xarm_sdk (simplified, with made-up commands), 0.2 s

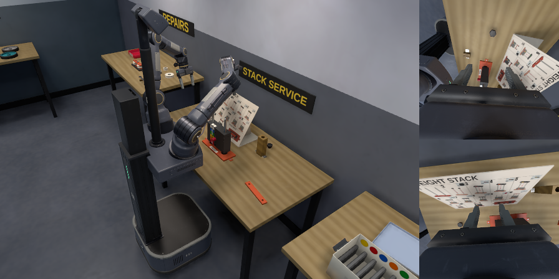R 577 124 1045, 23 0 -97, 0 -100 0, 44. L 384 374 1046, 3 -30 -95, 100 9 0, 76. Base. Camera -490 -1256 1897, 44 68 -58, 84 -54 0
right.set_servo_cartesian([576.9, 124.2, 1045.2, 179.9, -13.5, 0.1])
right.set_gripper_position(342)
left.set_servo_cartesian([384.2, 374.0, 1045.5, 179.9, 17.4, 95.4])
left.set_gripper_position(587)
base.move(0.0, 0.0, 0.0)

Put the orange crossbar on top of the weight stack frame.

right.set_servo_cartesian([577.1, 124.2, 1045.1, 179.9, -13.5, 0.0])
left.set_servo_cartesian([384.5, 373.9, 1045.5, 179.9, 17.3, 95.4])
base.move(11.6, 5.8, -0.1)
